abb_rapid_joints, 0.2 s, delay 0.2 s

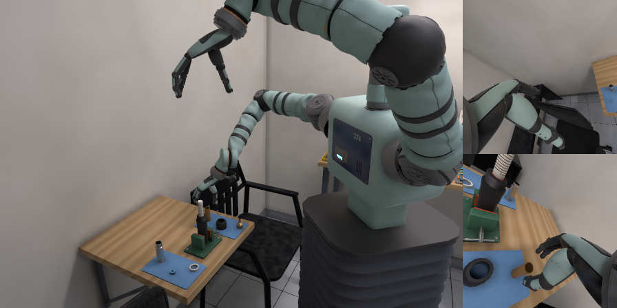R joints 56 83 -91 109 37 -37 90, 444 -375 85, 0 0 -100, 100 1 0, 47, tips 13 9 104, 20 69 105, 5 69 105. L joints 134 57 -85 84 134 -106 90, 478 101 613, 0 0 -100, -100 0 0, 81, tips 13 10 103, 18 -89 104, 3 -90 105. Torso joints 327. Base. Camera 546 729 722, -17 -91 -36, -98 20 -3
T_ROB_R: MoveAbsJ [56.5,83.4,-90.7,109.0,37.2,-37.2,90.3], vmax, fine, tool0;
T_ROB_R: g_MoveTo 47.2;
T_ROB_R: Set_thumb [12.6,9.4,104.1];
T_ROB_R: Set_index [20.0,69.3,105.0];
T_ROB_R: Set_middle [5.1,69.0,105.3];
T_ROB_L: MoveAbsJ [134.2,56.5,-85.4,84.3,134.3,-105.7,90.3], vmax, fine, tool0;
T_ROB_L: g_MoveTo 80.6;
T_ROB_L: Set_thumb [12.7,10.3,103.3];
T_ROB_L: Set_index [17.8,-89.0,104.3];
T_ROB_L: Set_middle [3.4,-89.5,105.2];
Set_torso [326.7];
Set_base [0.0,0.0,0.0];

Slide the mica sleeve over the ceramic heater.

T_ROB_R: MoveAbsJ [55.6,82.7,-90.4,108.3,36.2,-37.1,90.8], vmax, fine, tool0;
T_ROB_R: g_MoveTo 45.6;
T_ROB_R: Set_thumb [12.7,11.4,104.1];
T_ROB_R: Set_index [20.0,67.9,105.0];
T_ROB_R: Set_middle [5.1,67.6,105.3];
Set_base [0.2,0.0,0.0];
